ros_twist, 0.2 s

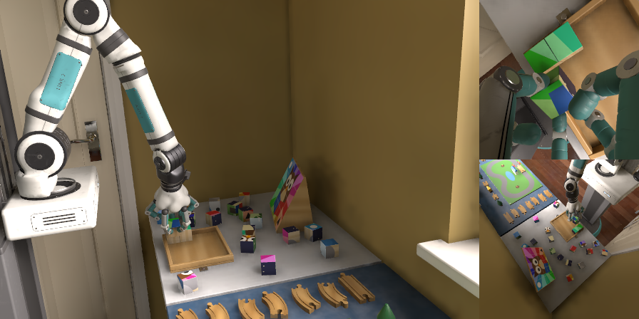R 368 87 92, 0 37 -93, 1 -93 -37, 37, tips 0 -31 147, 26 -8 108, 14 20 147, -14 20 148, -25 -8 108. Base. Camera 258 -1185 631, 24 93 -27, 96 -26 -6

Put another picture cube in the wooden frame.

twist: {linear: {x: 0.001, y: 0.001, z: -0.101}, angular: {x: 0.09, y: 0.03, z: 0.00}}
gripper: {position: 0.022}
thumb: {thumb_x: 0.000, thumb_y: 0.000, thumb_z: 0.000}
index: {index_x: 0.000, index_y: 0.000, index_z: 0.000}
middle: {middle_x: 0.000, middle_y: 0.000, middle_z: 0.000}
ring: {ring_x: 0.000, ring_y: 0.000, ring_z: 0.000}
little: {little_x: 0.000, little_y: 0.000, little_z: 0.000}
cmd_vel: {linear: {x: 0.000, y: 0.000}, angular: {z: 0.00}}
